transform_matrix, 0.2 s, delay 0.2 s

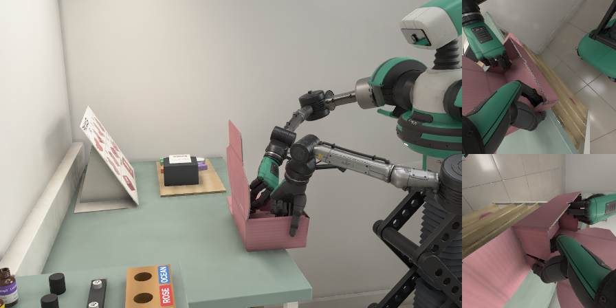R 553 -118 900, 67 -20 -72, 2 97 -25, 3, tips 16 40 123, 23 60 125, 6 57 125, -10 43 56, -22 42 51. L 514 112 906, 19 31 -93, 5 94 33, 5, tips 16 -39 123, 23 -58 125, 7 -59 123, -10 -43 56, -21 -42 51. Base. Camera 897 1092 1377, -22 -94 -25, -97 23 -1
right matrix: -0.746 0.016 0.665 0.553 -0.157 0.967 -0.199 -0.118 -0.647 -0.253 -0.720 0.900; gripper: 0.003; thumb: 0.016 0.040 0.123; index: 0.023 0.060 0.125; middle: 0.006 0.057 0.125; ring: -0.010 0.043 0.056; little: -0.022 0.042 0.051
left matrix: -0.980 0.053 0.190 0.514 0.112 0.943 0.313 0.112 -0.162 0.328 -0.931 0.906; gripper: 0.005; thumb: 0.016 -0.039 0.123; index: 0.023 -0.058 0.125; middle: 0.007 -0.059 0.123; ring: -0.010 -0.043 0.056; little: -0.021 -0.042 0.051
base: 0.000 0.000 0.000

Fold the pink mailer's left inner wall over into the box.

right matrix: -0.746 0.016 0.666 0.553 -0.157 0.967 -0.199 -0.118 -0.647 -0.253 -0.719 0.901; gripper: 0.021; thumb: 0.015 0.029 0.124; index: 0.023 0.065 0.125; middle: 0.006 0.065 0.126; ring: -0.010 0.041 0.064; little: -0.022 0.040 0.056
left matrix: -0.981 0.053 0.188 0.515 0.113 0.940 0.322 0.113 -0.160 0.337 -0.928 0.905; gripper: 0.000; thumb: 0.020 -0.073 0.104; index: 0.020 -0.039 0.117; middle: 0.005 -0.044 0.115
